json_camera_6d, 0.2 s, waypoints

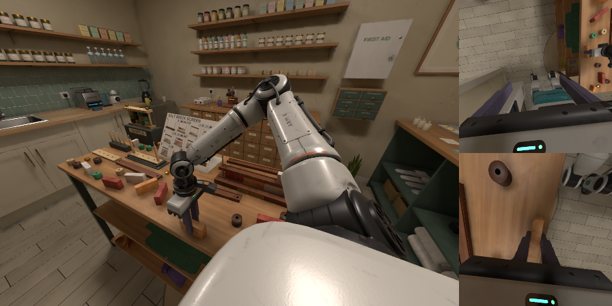R -131 259 547, 0 88 48, -42 44 -80, 25. L -299 44 -14, 0 88 48, 45 -43 78, 128. Base. Head -63 29. Camera 523, 0 -88 -48
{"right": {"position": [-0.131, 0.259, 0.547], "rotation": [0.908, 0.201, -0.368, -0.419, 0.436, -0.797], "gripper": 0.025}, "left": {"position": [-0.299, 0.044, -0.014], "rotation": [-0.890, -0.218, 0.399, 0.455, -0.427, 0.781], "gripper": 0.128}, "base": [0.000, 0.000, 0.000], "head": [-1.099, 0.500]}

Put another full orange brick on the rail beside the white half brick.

{"right": {"position": [-0.131, 0.253, 0.544], "rotation": [0.908, 0.202, -0.368, -0.419, 0.435, -0.797], "gripper": 0.000}, "left": {"position": [-0.299, 0.044, -0.014], "rotation": [-0.890, -0.218, 0.399, 0.455, -0.427, 0.781], "gripper": 0.128}, "base": [0.000, 0.000, 0.000], "head": [-1.098, 0.500]}
